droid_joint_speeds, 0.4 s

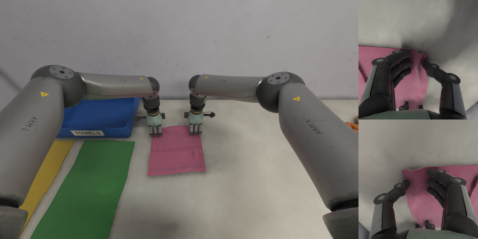R joints 90 7 -120 59 -62 13 -38, 643 -82 21, 4 1 -100, -100 -6 -4, 37, tips 0 -28 145, 23 27 146, 0 27 146, -23 27 146. L joints 94 12 -125 67 -58 14 -28, 632 123 19, 4 0 -100, 100 6 4, 22, tips 0 18 142, 23 -23 145, 0 -22 145, -23 -22 145. Torso joints 739. Base. Head 0 48. Camera 133 0 664, 67 0 -74, 0 -100 0

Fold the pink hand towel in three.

[0.01, 0.04, 0.02, 0.08, 0.00, -0.04, 0.03, 0.82, 0.000, 0.013, 0.000, 0.000, -0.011, -0.002, 0.000, -0.016, -0.001, 0.000, -0.016, -0.001, 0.00, 0.02, 0.01, 0.06, 0.00, -0.03, 0.03, 0.93, 0.000, -0.008, 0.001, 0.000, 0.010, -0.001, 0.000, 0.013, -0.001, 0.000, 0.008, 0.000, 0.000, 0.000, 0.000, 0.000, 0.00, 0.00]
